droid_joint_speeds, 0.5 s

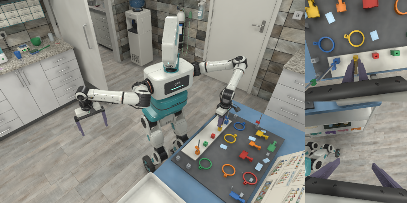R joints 117 16 67 98 62 100 59, 170 -603 234, 0 0 -100, 0 -100 0, 128. L joints 115 36 -113 105 -72 78 -102, 440 154 78, -1 0 -100, 26 -96 0, 13. Torso joints 327. Base. Camera 1039 -670 1079, -68 36 -64, 50 86 -5

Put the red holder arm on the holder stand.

[0.00, 0.00, 0.00, 0.00, 0.00, 0.00, 0.00, 0.00, 0.00, 0.00, 0.01, -0.02, 0.01, 0.01, -0.02, 0.72, 0.000, 0.000, 0.000, 0.000]
